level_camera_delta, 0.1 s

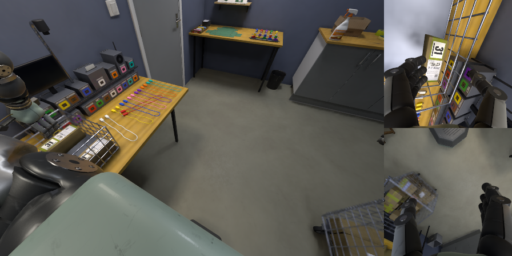R 454 221 114, 0 100 0, -54 0 84, 126, tips 0 -75 145, 23 74 147, 0 74 147, -23 74 147. L -649 427 379, -43 90 9, -88 -44 16, 86, tips 0 53 145, 23 -51 147, 0 -51 147, -23 -51 146. Base. Head 29 49. Camera 615, 0 75 66, 100 0 0

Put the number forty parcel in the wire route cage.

R500500500 L474489482498480480501t500500500i500499500m500500500r500500500 B500500500
